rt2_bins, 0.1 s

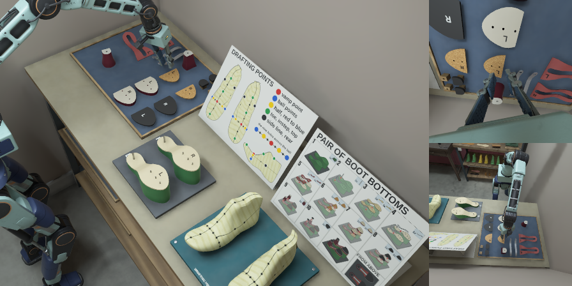R 733 -16 85, 22 0 -98, -39 92 -8, 28. Base. Camera 8 -1260 1323, 39 50 -77, 79 -61 1

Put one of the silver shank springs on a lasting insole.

0 138 142 127 132 126 115 204 128 128 128
